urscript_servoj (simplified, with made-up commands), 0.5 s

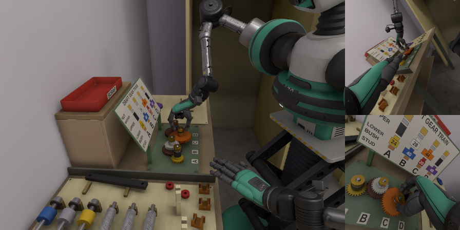R joints -41 132 21 138 41 -64 129, 405 -243 77, 1 0 -100, 88 -47 1, 32, tips 15 23 124, 24 70 125, 6 70 125, -10 40 66, -22 39 59. L joints -1 78 -32 131 125 -18 -80, 320 109 52, 16 -44 -88, -31 83 -47, 29, tips 55 -104 74, 26 -141 100, 5 -153 102, -18 -145 97, -40 -122 85. Torso joints 237. Base. Camera 575 507 547, -16 -87 -47, -98 20 -3
right: servoj([-0.7226, 2.3061, 0.3625, 2.4055, 0.7168, -1.1194, 2.2504])
right: rq_move(170)
right: set_thumb([0.015, 0.023, 0.124])
right: set_index([0.024, 0.070, 0.125])
right: set_middle([0.006, 0.070, 0.125])
right: set_ring([-0.010, 0.040, 0.066])
right: set_little([-0.022, 0.039, 0.059])
left: servoj([-0.0159, 1.3688, -0.5644, 2.2864, 2.1795, -0.3109, -1.3894])
left: rq_move(179)
left: set_thumb([0.055, -0.104, 0.074])
left: set_index([0.026, -0.141, 0.100])
left: set_middle([0.005, -0.153, 0.102])
left: set_ring([-0.018, -0.145, 0.097])
left: set_little([-0.040, -0.122, 0.085])
set_torso([0.237])
set_base([0.000, 0.000, 0.0000])

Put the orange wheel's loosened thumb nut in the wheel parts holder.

right: servoj([-1.0218, 2.4996, 0.7472, 2.0702, 1.4206, -1.5489, 2.8838])
right: rq_move(194)
right: set_thumb([0.015, 0.026, 0.124])
right: set_index([0.024, 0.066, 0.125])
right: set_middle([0.006, 0.064, 0.125])
right: set_little([-0.022, 0.039, 0.060])
left: servoj([-0.0124, 1.3657, -0.5680, 2.2841, 2.1752, -0.3124, -1.3859])
left: set_thumb([0.056, -0.104, 0.074])
left: set_index([0.027, -0.143, 0.097])
